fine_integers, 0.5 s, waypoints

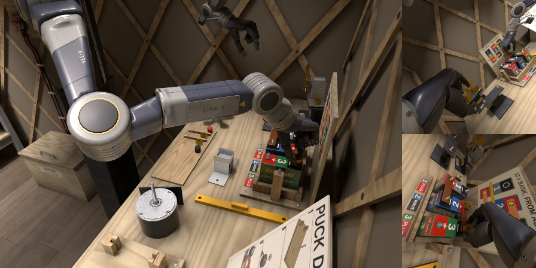R 588 -64 133, 28 -13 -95, 40 92 -1, 9, tips 14 30 124, 15 64 125, 7 44 71, -10 40 63, -21 40 56. L 364 346 260, 48 -21 -85, -78 35 -52, 31, tips 15 -15 125, 15 -78 125, 6 -43 74, -10 -41 66, -22 -39 59. Base. Camera 579 -625 574, -34 75 -57, 93 38 -5
58844,-6354,13258,5749,27744,-1031,906,1412,2990,12399,1524,6417,12525,660,4375,7063,-970,3992,6281,-2122,3957,5647,36380,34575,26048,-15097,23197,-6517,3060,1517,-1512,12456,1499,-7818,12548,611,-4326,7416,-985,-4058,6564,-2162,-3870,5941,0,0,0

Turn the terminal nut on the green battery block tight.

59086,-6360,13358,18302,24009,-1234,0,1592,4088,12116,1671,5242,12207,666,4384,6507,-961,4043,5748,-2101,4100,5260,36392,34615,26003,-15096,23188,-6512,3035,1513,-1460,12457,1496,-7798,12546,612,-4378,7358,-989,-4069,6492,-2127,-3876,5862,-11,-19,1
